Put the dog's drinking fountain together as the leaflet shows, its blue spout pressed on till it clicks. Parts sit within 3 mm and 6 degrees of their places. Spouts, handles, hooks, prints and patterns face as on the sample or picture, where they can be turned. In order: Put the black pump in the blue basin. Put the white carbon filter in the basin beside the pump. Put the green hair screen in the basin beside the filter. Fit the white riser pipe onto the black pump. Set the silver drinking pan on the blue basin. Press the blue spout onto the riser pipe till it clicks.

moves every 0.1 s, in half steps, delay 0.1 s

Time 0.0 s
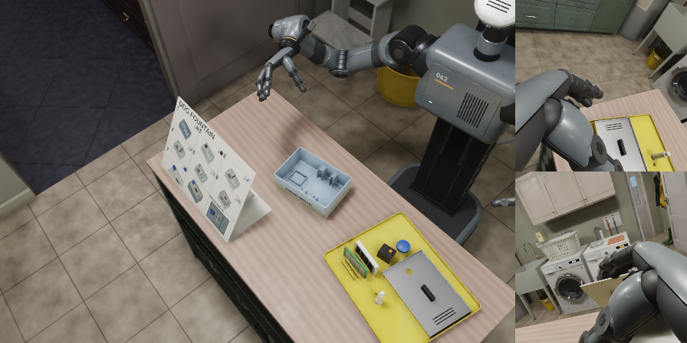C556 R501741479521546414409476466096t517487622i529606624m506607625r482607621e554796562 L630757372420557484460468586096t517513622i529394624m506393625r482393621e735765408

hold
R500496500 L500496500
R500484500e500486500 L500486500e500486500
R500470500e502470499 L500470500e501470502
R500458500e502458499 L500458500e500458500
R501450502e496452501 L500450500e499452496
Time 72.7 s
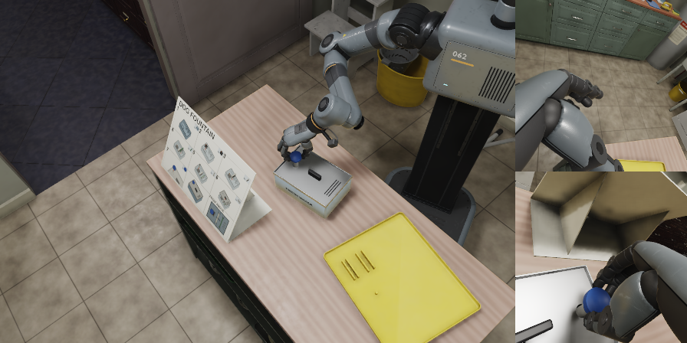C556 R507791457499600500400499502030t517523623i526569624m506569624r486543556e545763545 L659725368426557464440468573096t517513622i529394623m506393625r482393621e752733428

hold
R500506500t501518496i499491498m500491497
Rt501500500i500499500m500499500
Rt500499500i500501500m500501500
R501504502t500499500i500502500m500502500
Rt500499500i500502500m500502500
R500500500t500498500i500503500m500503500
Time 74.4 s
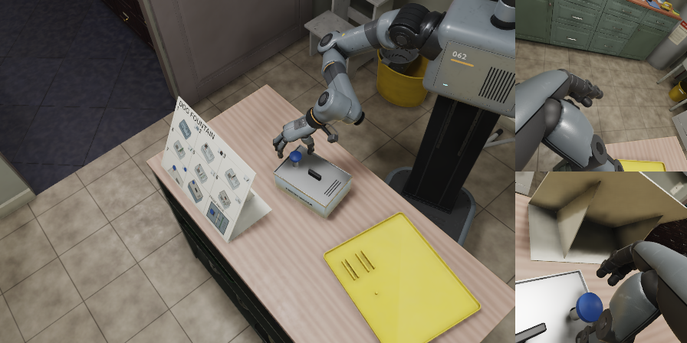C556 R507784458499600500400499502079t517499624i528595625m506594625r487540566e543762544 L659725368426557464440468573096t517513622i529394623m506393625r482393621e752733428

R474422544i501506499m500507500
R463442564i500503499
R454462577
R449482585500500500500
R449496585
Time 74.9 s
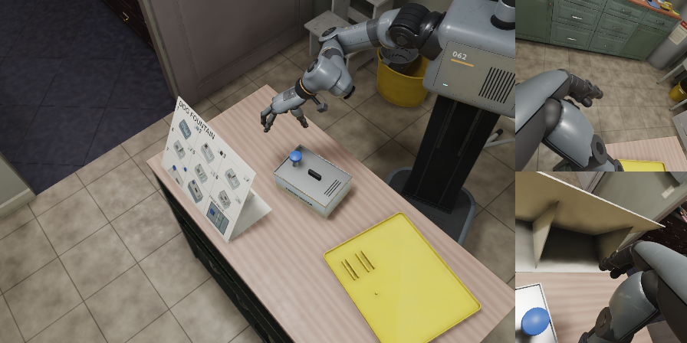C556 R497766473499600500400499502096t517487622i529606624m506607625r487540567e548760551 L659725368426557464440468573096t517513622i529394623m506393625r482393621e752733428

R453504577
R461508564e535500531
R472514546500500500500e526498523
R482514529
R491510513
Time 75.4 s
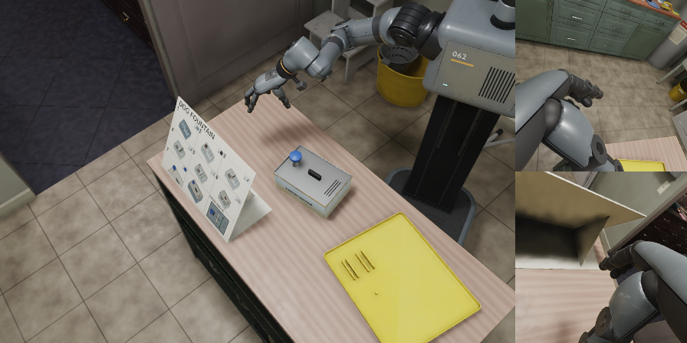C556 R487767490500600500400500502096t517487622i529606624m506607625r487540567e556761558 L659725368426557464440468573096t517513622i529394623m506393625r482393621e752734428

hold
hold
hold
hold
hold
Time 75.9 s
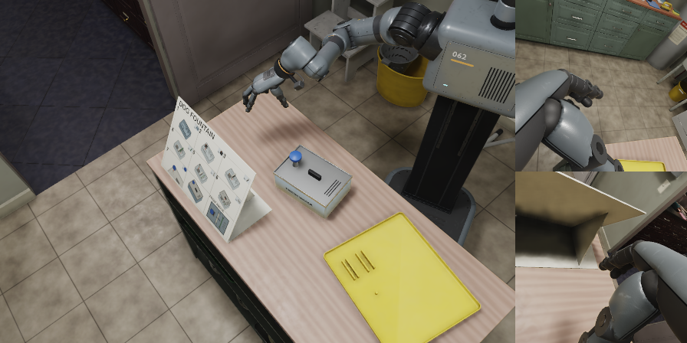C556 R486769492500600500400500502096t517487622i529606624m506607625r487540567e557761559 L659725368426557464440468573096t517513622i529394623m506393625r482393621e752733428

hold
hold
hold
hold
hold
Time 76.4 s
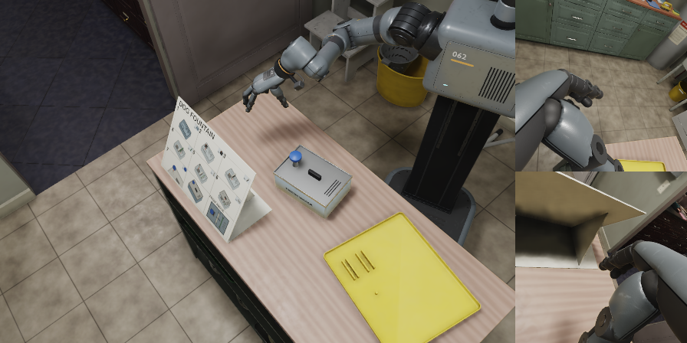C556 R486769492500600500400500502096t517487622i529606624m506607625r487540567e557761559 L659725368426557464440468573096t517513622i529394623m506393625r482393621e752733428

hold
hold
hold
hold
hold
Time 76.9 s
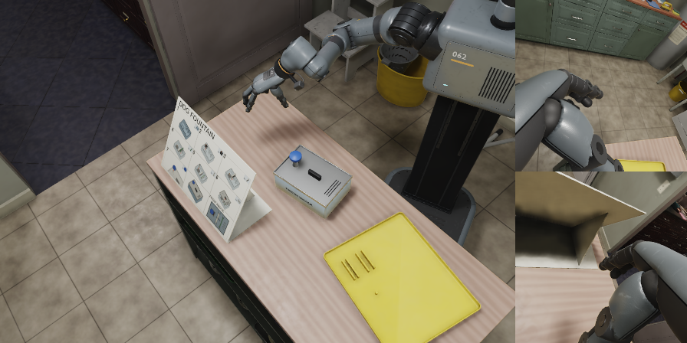C556 R486769492500600500400500502096t517487622i529606624m506607625r487540567e557761559 L659725368426557464440468573096t517513622i529394623m506393625r482393621e752733428

done
